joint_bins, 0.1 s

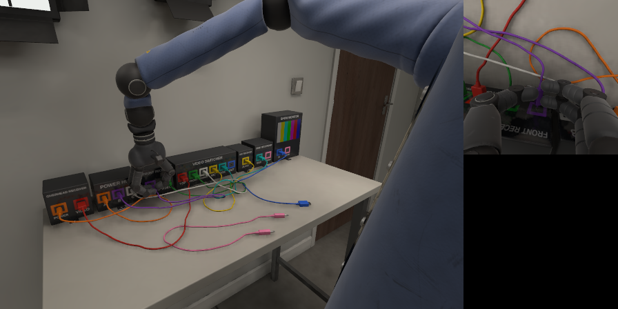R joints 111 8 -123 90 -64 14 77, 827 26 42, 10 -9 -99, -5 99 -9, 2, tips 0 -15 158, 15 9 158, -15 10 160. Torso joints 659. Base. Camera 82 250 423, 77 -55 -33, -58 -81 0

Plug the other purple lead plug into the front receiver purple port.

128 126 125 127 130 128 129 0 128 128 128 128 128 128 128 128 128 129 128 128 128
